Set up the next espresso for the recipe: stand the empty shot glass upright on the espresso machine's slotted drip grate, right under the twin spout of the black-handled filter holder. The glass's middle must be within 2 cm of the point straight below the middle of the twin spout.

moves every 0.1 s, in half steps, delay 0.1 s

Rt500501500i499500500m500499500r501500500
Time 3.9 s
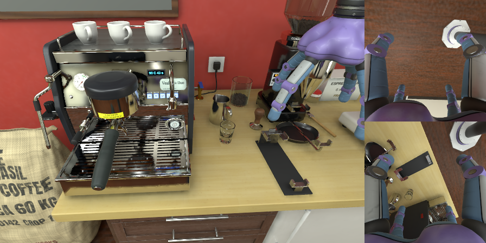C534 R575557351500600500407500464196t500390679i609500679m500609679r391500679 L433553152500600500563500578195t500610679i610500679m500390679r390500679

R493506510498498506500t500512500i488500500m500488500r512500500
R480514525497494515500
R467526548496490527500t500510499i489500499m500489499r511500499
R454534568497488537500t500506499i490500499m500490499r510500499
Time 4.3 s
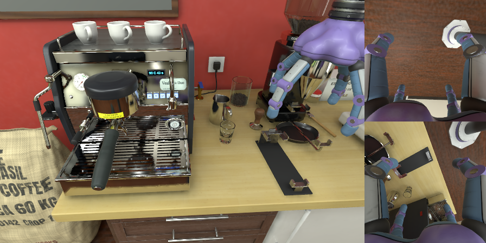C534 R571560356490599498409490460174t500403679i597500679m500597679r403500679 L433553152500600500563500578195t500610679i610500679m500390679r390500679

R446538579500488546500t500505500i489500500m500489500r511500500
R444538583506488552500t500505500i488500500m500488500r512500500
R448534576509490554500t500507500i487500500m500487500r513500500
R452530567512492554500t500508500i488500500m500488500r512500500
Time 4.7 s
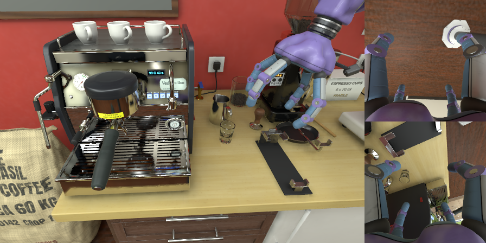C534 R558568372456590496422460452152t500410679i582500679m500582679r418500679 L433553152500600500563500578195t500610679i610500679m500390679r390500679

R457528556513496552500t500509500i488500500m500488500r512500500
R464524546517500550500t500509500i488500500m500488500r512500500
R471522539518502548500t500509500i488500500m500488500r512500500
R478522533518506544500t500510500i488500500m500488500r512500500
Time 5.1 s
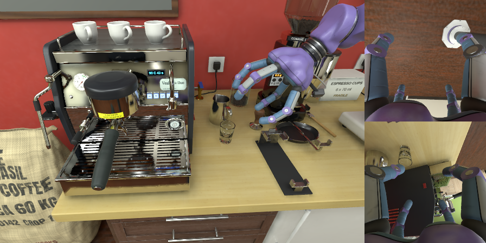C534 R549572383427569503441441445126t500422679i567500679m500567679r433500679 L433553152500600500563500578195t500610679i610500679m500390679r390500679

R483524529520512542500t500509500i488500500m500488500r512500500
R490524522519518540500t500511500i495500500m500495500r505500500
R498526518520524535500t500512500i496500500m500496500r504500500
R499524516520526531500t500512500r502500500
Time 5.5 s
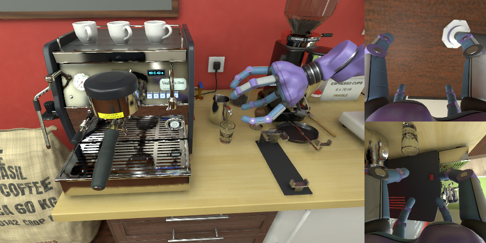C534 R546577389412542523453434442100t500438679i557500679m500557679r443500679 L433553152500600500563500578195t500610679i610500679m500390679r390500679

R498522513519532525500t500504499i491500498m500491498r509500498
R496520509516538518500t500502500i499500500m500499500r501500500
R494514505514540512500t500508499i490500498m500490498r511500498
R488506507509540504500t500519495i478500493m500478493r523500493
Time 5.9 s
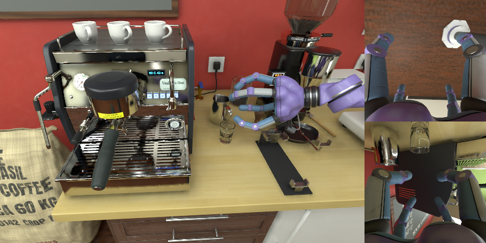C534 R546580392417529547447434446090t500443678i552500678m500552678r448500678 L433553152500600500563500578195t500610679i610500679m500390679r390500679

R486496510506538499500t500501501i503500501m500503501r496500501
R484494509499532494500t500494502i511500503m500511503r488500503
R484496506495526489500
R481498506491522484500
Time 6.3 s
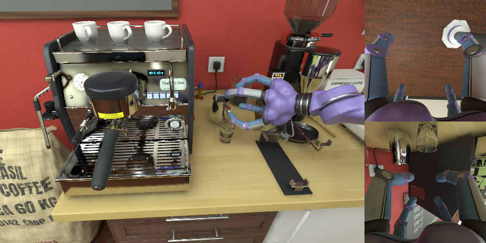C534 R544580395431533565433438460089t500445679i554500679m500554679r446500679 L433553152500600500563500578195t500610679i610500679m500390679r390500679

R482496509487520479500t500499500
R483498510484514477500
R484500509482508473500
R488506511477502470500
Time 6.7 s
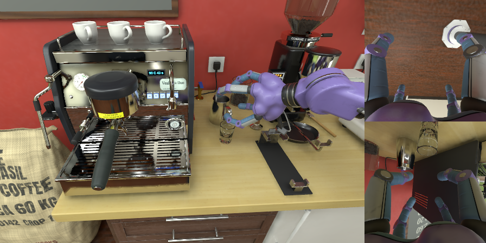C534 R541580397447554565418448475091t500444679i555500679m500555679r445500679 L433553152500600500563500578195t500610679i610500679m500390679r390500679

R489508512475496466500
R492514516475490466500
R495518518472484466500
R499524519469480467500
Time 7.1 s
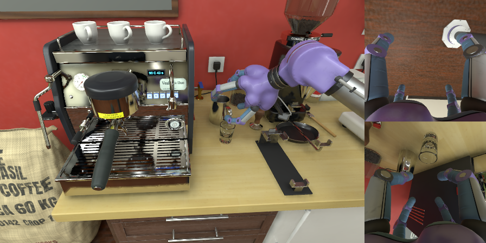C534 R539584400457577547410465475091t500444679i555500679m500555679r444500679 L433553152500600500563500578195t500610679i610500679m500390679r390500679

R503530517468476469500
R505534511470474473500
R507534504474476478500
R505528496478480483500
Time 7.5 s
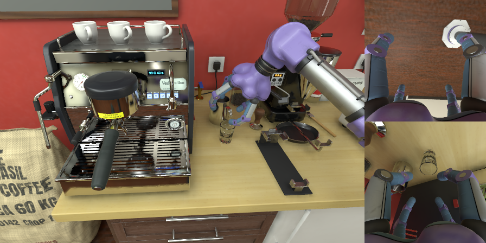C534 R540591401464590524410474465091t500444679i555500679m500555679r444500679 L433553152500600500563500578195t500610679i610500679m500390679r390500679

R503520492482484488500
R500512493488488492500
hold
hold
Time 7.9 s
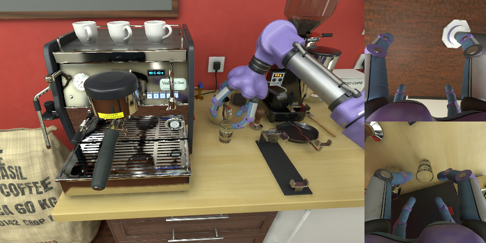C534 R540594399468594512412475459091t500444679i555500679m500555679r444500679 L433553152500600500563500578195t500610679i610500679m500390679r390500679

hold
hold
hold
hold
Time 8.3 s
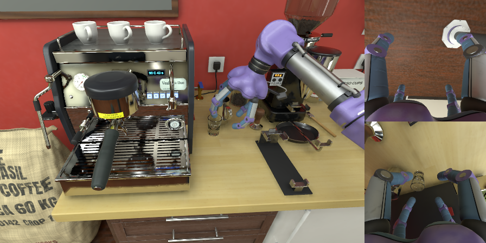C534 R540594399468594513412476459091t500444679i555500679m500555679r444500679 L433553152500600500563500578195t500610679i610500679m500390679r390500679

hold
hold
R498498503500508500500i499500500m500499500r501500500
R496494507500518500500t500505499i492500498m500492498r508500498
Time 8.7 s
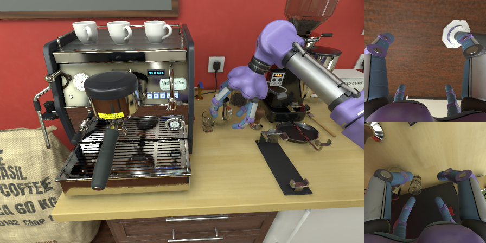C534 R540594399468594513411476461091t500444679i555500679m500555679r445500679 L433553152500600500563500578195t500610679i610500679m500390679r390500679

R490490510502526501500t500501500i499500500m500499500r501500500
R487488513502534501500t500507499i491500498m500491498r510500498
R484490513502538501500t500499501i503500501m500503501r498500501
R483492515502538501500
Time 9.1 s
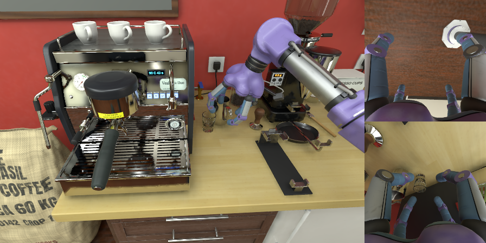C534 R538592402472594521405475483080t500449678i549500678m500549678r451500678 L433553152500600500563500578195t500610679i610500679m500390679r390500679

R485494514502536501500r495500501
R485496514502536501500t500499500
R485500514502538501500
R484500516502538501500
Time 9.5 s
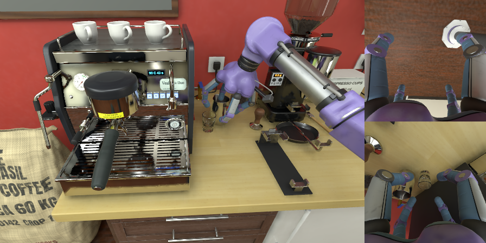C534 R535591405478593529404474509088t500446679i554500679m500554679r447500679 L433553152500600500563500578195t500610679i610500679m500390679r390500679

R484502516500536500500
R485504514502536501500
R488504511503530499500
R492504509503520499500
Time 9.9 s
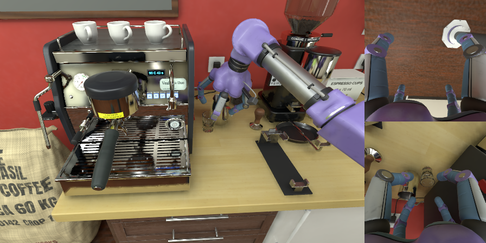C534 R532592409486593534410474534088t500446679i554500679m500554679r447500679 L433553152500600500563500578195t500610679i610500679m500390679r390500679

R495502504500510500500
R499502502500504500500
hold
hold
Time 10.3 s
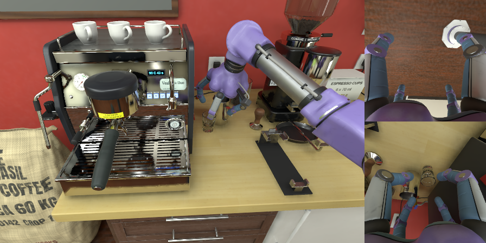C534 R532592409487593535411473538088t500446679i554500679m500554679r447500679 L433553152500600500563500578195t500610679i610500679m500390679r390500679

R497502505502490497500t500506500i494500500m500494500r506500500
R493504510503480495500t500504499i495500499m500495499r505500499
R490506515506474495500t500513496i481500494m500481494r519500494
R488510518507470493500t500505500i495500500m500495500r505500500
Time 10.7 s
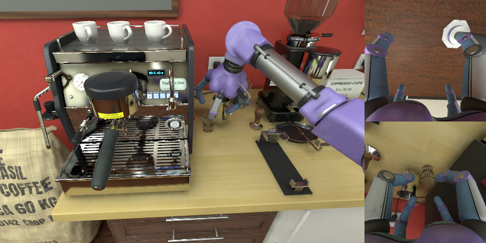C534 R530593411486592536407475526073t500453678i546500677m500546677r455500677 L433553152500600500563500578195t500610679i610500679m500390679r390500679

R488516518507470493500i499500502m500499502r501500502
R488518518507472493500t500498502i505500503m500505503r495500503
R490520515506480495500t500511496i483500494m500483494r516500494
R490518510504488498500t500501500i499500500m500499500r501500500
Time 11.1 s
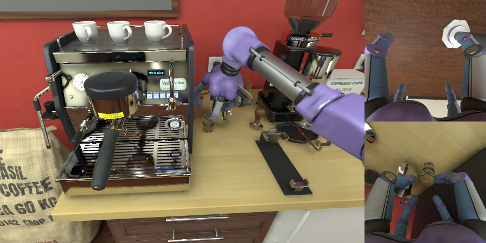C534 R528596415483592537402480506063t500458678i541500678m500541678r459500677 L433553152500600500563500578195t500610679i610500679m500390679r390500679

R496514507t500508497i487500496m500487496r513500496
R498508503t500495502i508500503m500508503r493500503
R498504503
R499502502
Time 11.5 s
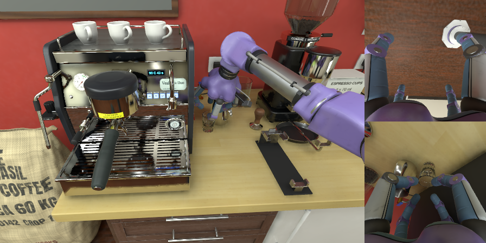C534 R527599416483591537402480504062t500458678i540500678m500540678r461500678 L433553152500600500563500578195t500610679i610500679m500390679r390500679

Rr496500501
hold
hold
R501504498
R501508496
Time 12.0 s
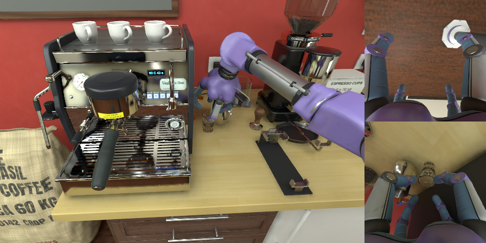C534 R527599416483591537402480504067t500457678i543500679m500543679r457500679 L433553152500600500563500578195t500610679i610500679m500390679r390500679

R501512496
R499512497
R499512497
R501510498
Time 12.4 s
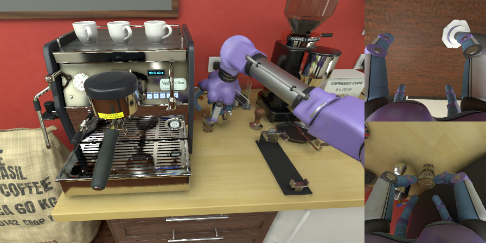C534 R527601415483591537402480504067t500457678i543500679m500543679r457500679 L433553152500600500563500578195t500610679i610500679m500390679r390500679

R500512500
R500512500
R500512500
R500510500
